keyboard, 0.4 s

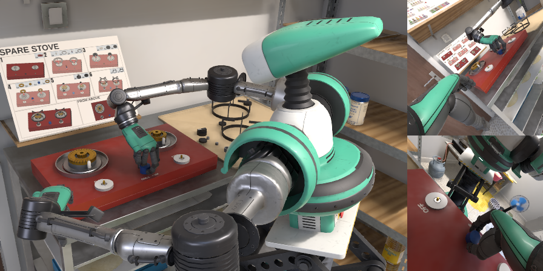R -139 647 1073, -1 100 0, 80 1 -60, 24, tips 15 23 124, 24 61 126, 7 63 125, -9 40 59, -21 40 53. L -284 609 762, -6 92 39, 13 39 -91, 90, tips 15 6 125, 21 -99 126, 4 -99 125, -12 -100 122, -28 -99 104. Base. Camera 729, 2 44 90, 100 -5 0

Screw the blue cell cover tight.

R> a2 r1 s1 e47 x14 ring -1 1 -1 little 0 1 -2
